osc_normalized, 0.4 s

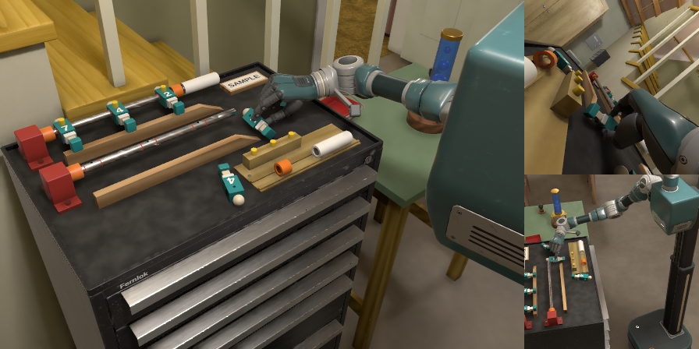R 602 -274 26, 49 49 -72, 25 71 66, 12, tips 15 26 124, 15 62 126, 7 44 63, -10 42 57, -22 41 51. Base. Camera 19 472 651, 47 -61 -64, -78 -63 2

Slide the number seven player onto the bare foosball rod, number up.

[0.000, 0.001, -0.008, 0.000, 0.000, 0.000, 1.00, -0.005, -0.079, 0.024, -0.016, 0.080, 0.031, 0.001, 0.006, -0.004, 0.001, 0.010, -0.009, 0.000, 0.000, 0.000, 0.000, 0.000, 0.000]
